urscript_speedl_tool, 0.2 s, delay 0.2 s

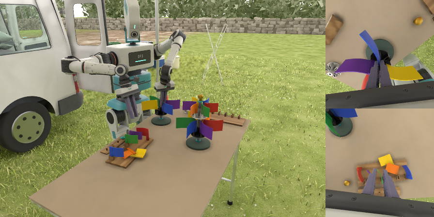R -164 529 1192, 23 96 -19, -64 0 -77, 20. L -4 592 1541, -9 97 23, -92 1 -39, 5. Base. Camera 1527, 0 38 93, 100 1 0

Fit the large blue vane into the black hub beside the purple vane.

speedl(in_tool([0.000, 0.000, 0.000, 0.00, 0.00, 0.00]), a=5) # right
rq_move(215) # right
speedl(in_tool([0.003, -0.012, 0.000, -0.10, 0.02, -0.34]), a=5) # left
rq_move(254) # left
set_base([0.000, 0.000, 0.00])
